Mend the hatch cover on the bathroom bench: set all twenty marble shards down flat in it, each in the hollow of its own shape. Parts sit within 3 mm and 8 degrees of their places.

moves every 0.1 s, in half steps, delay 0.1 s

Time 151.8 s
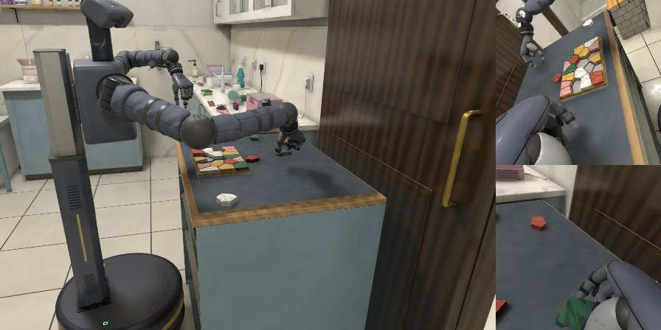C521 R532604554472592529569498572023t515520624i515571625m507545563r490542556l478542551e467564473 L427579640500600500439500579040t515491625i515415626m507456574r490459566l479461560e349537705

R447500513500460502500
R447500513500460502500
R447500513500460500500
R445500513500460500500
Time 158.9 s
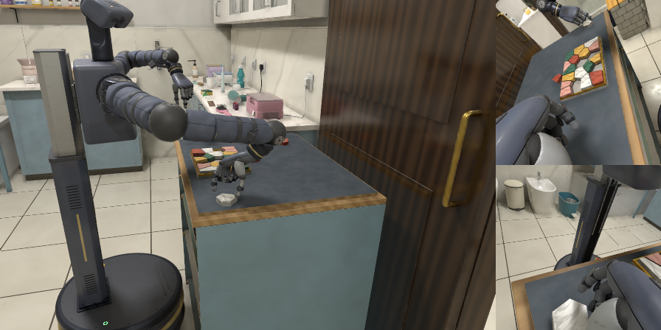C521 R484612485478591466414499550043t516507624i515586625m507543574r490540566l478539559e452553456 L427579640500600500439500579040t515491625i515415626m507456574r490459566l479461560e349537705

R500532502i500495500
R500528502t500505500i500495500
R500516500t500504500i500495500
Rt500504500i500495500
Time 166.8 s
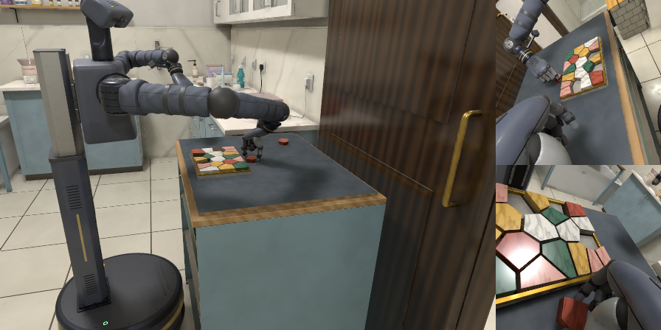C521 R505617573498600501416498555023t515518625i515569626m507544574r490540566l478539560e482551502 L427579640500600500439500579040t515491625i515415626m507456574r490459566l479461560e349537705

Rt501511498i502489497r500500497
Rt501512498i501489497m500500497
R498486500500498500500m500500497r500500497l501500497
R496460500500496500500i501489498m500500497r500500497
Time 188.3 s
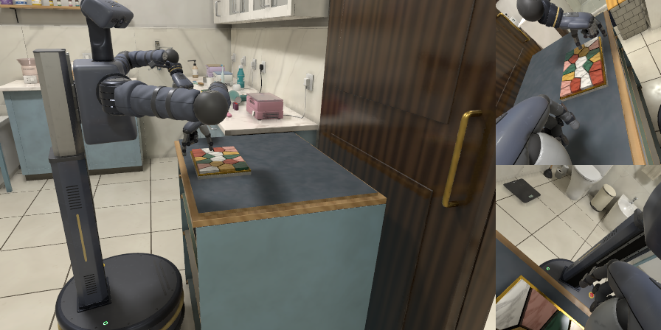C521 R455602549508600501407508464059t515496624i515597625m506544569r490540561l478540555e475550484 L427579640500600500439500579040t515491625i515415626m507456574r490459566l479461560e349537705

R454426467498500506500m500499504r500500502l500500502
R454420467r500500502
R454420467498500504500m500500501r500500502e483466475
R456420467498500506500m500500501r500500502l501500501e481460475
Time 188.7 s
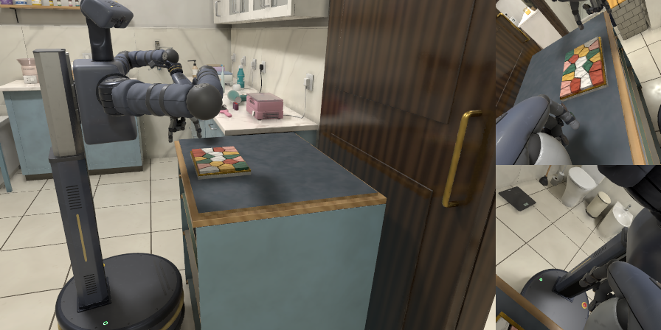C521 R445586542506600501407506464059t515496624i515597625m506543573r490540565l478540558e472545478 L427579640500600500439500579040t515491625i515415626m507456574r490459566l479461560e349537705

R456422467500500506500
R460430470500500506500
R465438474498500506500l500499501
R475452482498500506500
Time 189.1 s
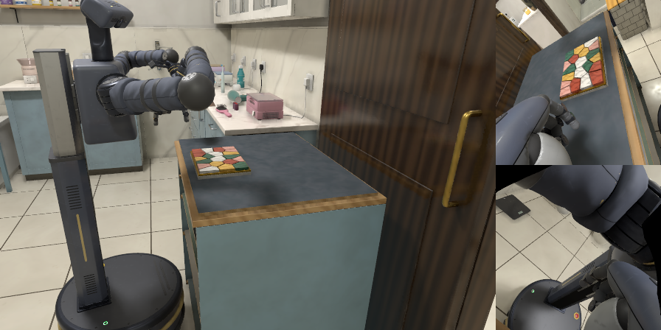C521 R435568534502600501407502464059t515496624i515597625m506543574r490540566l479540559e467537472 L427579640500600500439500579040t515491625i515415626m507456574r490459566l479461560e349537705

R483468487
R490484493
hold
R500500500500500502500
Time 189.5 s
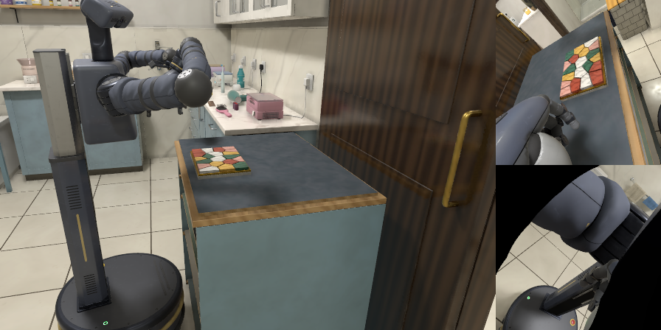C521 R432564533501600500407501464059t515496624i515597625m506543574r490540566l479539560e466535471 L427579640500600500439500579040t515491625i515415626m507456574r490459566l479461560e349537705

hold
hold
hold
hold
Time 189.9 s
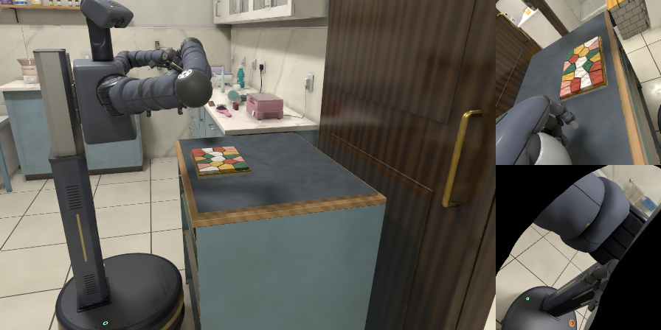C521 R432564533500600500407500464059t515496624i515597625m506543574r490540566l479539560e466536471 L427579640500600500439500579040t515491625i515415626m507456574r490459566l479461560e349537705

hold
hold
hold
hold
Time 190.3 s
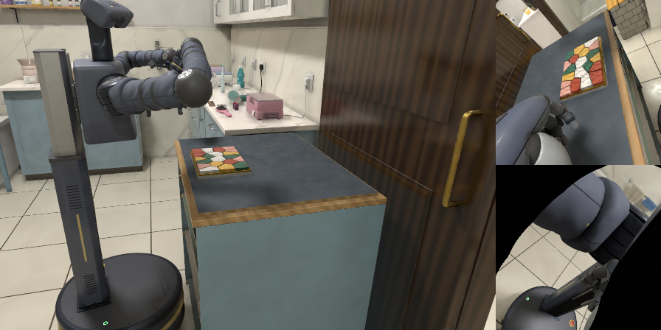C521 R432564533500600500407500464059t515496624i515597625m506543574r490540566l479539560e466536471 L427579640500600500439500579040t515491625i515415626m507456574r490459566l479461560e349537705

hold
hold
hold
hold
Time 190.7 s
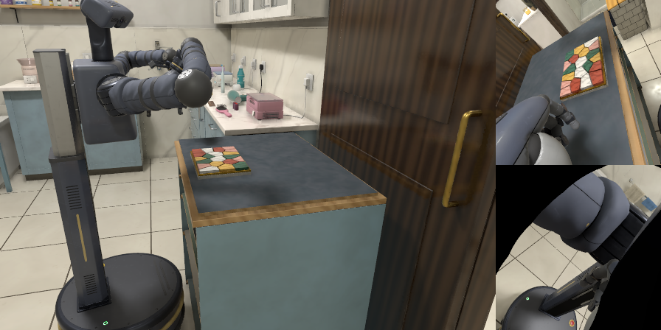C521 R432564533500600500407500464059t515496624i515597625m506543574r490540566l479539560e466536471 L427579640500600500439500579040t515491625i515415626m507456574r490459566l479461560e349537705

done
